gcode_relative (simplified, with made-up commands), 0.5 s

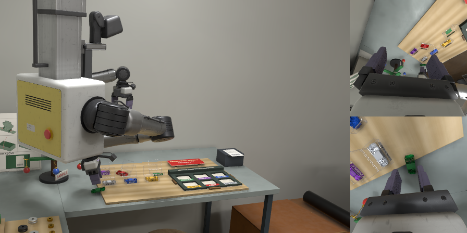R 239 63 829, 25 -12 -96, -74 -66 -11, 40. L 585 272 1085, 0 0 -100, 0 -100 0, 94. Base. Camera -846 -1172 1493, 78 59 -22, 61 -79 7

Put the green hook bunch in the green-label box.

T1 G91 G1 X0.1 Y-0.7 Z-13.2 A0.0 B-0.2 C-0.5 S40.0
